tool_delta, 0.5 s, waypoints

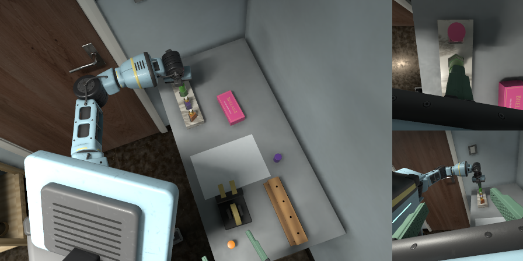R -6 729 -16, -48 7 88, 88 2 48, 110. L -187 1048 649, -3 98 21, 100 1 9, 0. Base. Camera 1171, -10 92 37, 99 11 0

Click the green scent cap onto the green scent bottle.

R500502502500500501500 L503501504499500500501 B500500500
